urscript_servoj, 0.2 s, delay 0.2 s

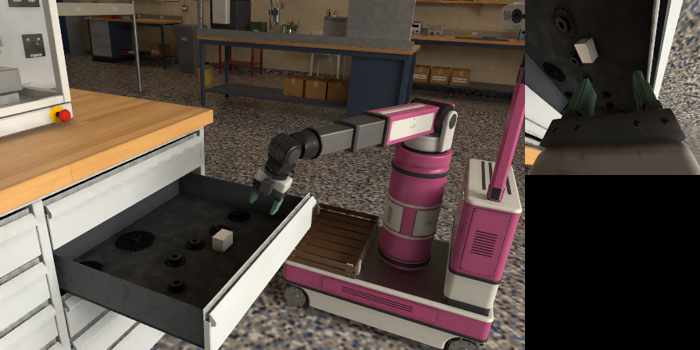R joints -68 93 139 139 -16 -86 -21, 302 759 185, 30 0 -95, -95 1 -30, 60. Camera -147 1750 728, 39 -84 -39, -90 -43 3
servoj([-1.1849, 1.6158, 0.139, 0.139, -0.2807, -1.4980, -0.3738])
rq_move(93)

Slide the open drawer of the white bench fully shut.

servoj([-1.3464, 1.5921, 0.119, 0.119, -0.5073, -1.4790, -0.1981])
